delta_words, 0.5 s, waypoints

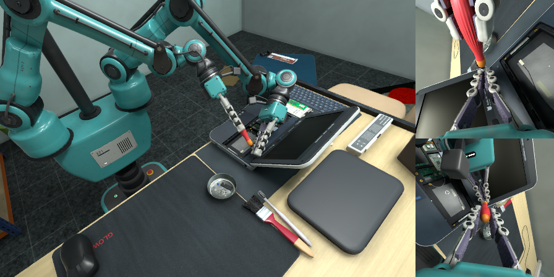R 44 477 516, 46 73 -51, -3 -56 -83, 20. L 99 552 467, -46 48 -75, -39 65 65, 2. Camera 620, -8 71 70, 99 11 0

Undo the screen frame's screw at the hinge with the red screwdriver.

R left 29 up 16 near 1 tipaway 0 close 20 L right 1 near 2 tipaway 1 tipleft 1 close 2
